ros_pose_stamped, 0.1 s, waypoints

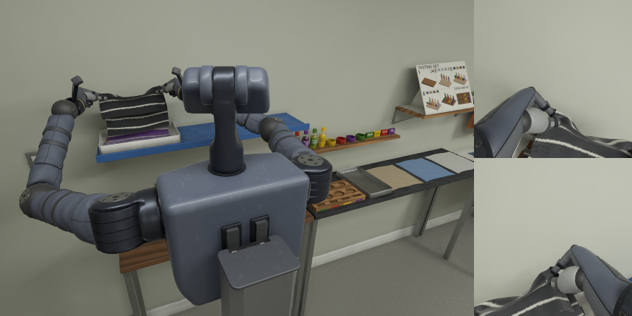R 774 37 1525, 58 75 -31, 81 -50 32, 0, tips 15 39 125, 16 52 126, 7 45 63, -10 43 56, -22 42 51. L 775 254 1519, 56 -77 -31, -82 -48 -31, 0, tips 15 -40 126, 17 -53 126, 7 -45 63, -10 -43 56, -22 -42 51. Base. Camera -455 174 1816, 83 -32 -45, -37 -93 -1
right_pose: {position: {x: 0.7737, y: 0.0365, z: 1.5251}, orientation: {x: -0.658, y: -0.474, z: -0.562, w: 0.165}}
right_gripper: {position: 0.0000}
right_thumb: {thumb_x: 0.0150, thumb_y: 0.0390, thumb_z: 0.1255}
right_index: {index_x: 0.0164, index_y: 0.0524, index_z: 0.1258}
right_middle: {middle_x: 0.0066, middle_y: 0.0451, middle_z: 0.0629}
right_ring: {ring_x: -0.0097, ring_y: 0.0427, ring_z: 0.0561}
right_little: {little_x: -0.0217, little_y: 0.0416, little_z: 0.0512}
left_pose: {position: {x: 0.7753, y: 0.2538, z: 1.5188}, orientation: {x: 0.651, y: -0.481, z: 0.560, w: 0.175}}
left_gripper: {position: 0.0000}
left_thumb: {thumb_x: 0.0151, thumb_y: -0.0401, thumb_z: 0.1260}
left_index: {index_x: 0.0165, index_y: -0.0531, index_z: 0.1260}
left_middle: {middle_x: 0.0067, middle_y: -0.0447, middle_z: 0.0626}
left_ring: {ring_x: -0.0098, ring_y: -0.0428, ring_z: 0.0556}
left_little: {little_x: -0.0218, little_y: -0.0415, little_z: 0.0510}
base: {forward: 0.0000, left: 0.0000, turn_left: 0.000}

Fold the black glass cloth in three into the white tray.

right_pose: {position: {x: 0.7621, y: 0.0372, z: 1.5141}, orientation: {x: -0.663, y: -0.472, z: -0.556, w: 0.167}}
right_gripper: {position: 0.0007}
right_thumb: {thumb_x: 0.0158, thumb_y: 0.0512, thumb_z: 0.1216}
right_index: {index_x: 0.0182, index_y: 0.0406, index_z: 0.1222}
right_middle: {middle_x: 0.0066, middle_y: 0.0441, middle_z: 0.0641}
right_ring: {ring_x: -0.0102, ring_y: 0.0423, ring_z: 0.0561}
right_little: {little_x: -0.0213, little_y: 0.0417, little_z: 0.0513}
left_pose: {position: {x: 0.7635, y: 0.2547, z: 1.5032}, orientation: {x: 0.657, y: -0.485, z: 0.549, w: 0.178}}
left_thumb: {thumb_x: 0.0161, thumb_y: -0.0542, thumb_z: 0.1218}
left_index: {index_x: 0.0184, index_y: -0.0410, index_z: 0.1224}
left_middle: {middle_x: 0.0067, middle_y: -0.0448, middle_z: 0.0630}
left_ring: {ring_x: -0.0098, ring_y: -0.0419, ring_z: 0.0564}
left_little: {little_x: -0.0214, little_y: -0.0415, little_z: 0.0511}
